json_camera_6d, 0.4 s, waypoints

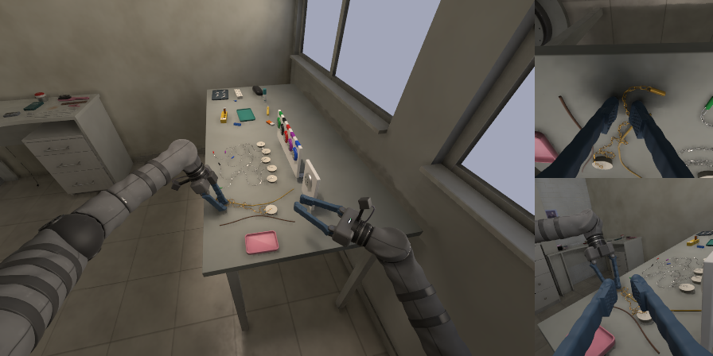R 101 76 638, -81 -38 44, 58 -54 61, 20. L -171 101 818, 35 70 62, 0 -67 75, 16. Camera 1434, 0 -75 -66
{"right": {"position": [0.101, 0.076, 0.638], "rotation": [-0.002, -0.749, -0.663, 0.581, -0.540, 0.609], "gripper": 0.020}, "left": {"position": [-0.171, 0.101, 0.818], "rotation": [-0.937, 0.260, 0.234, 0.001, -0.666, 0.746], "gripper": 0.016}}

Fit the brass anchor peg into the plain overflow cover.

{"right": {"position": [0.101, 0.076, 0.638], "rotation": [-0.002, -0.749, -0.662, 0.582, -0.540, 0.609], "gripper": 0.020}, "left": {"position": [-0.171, 0.104, 0.821], "rotation": [-0.937, 0.259, 0.233, 0.002, -0.666, 0.746], "gripper": 0.000}}
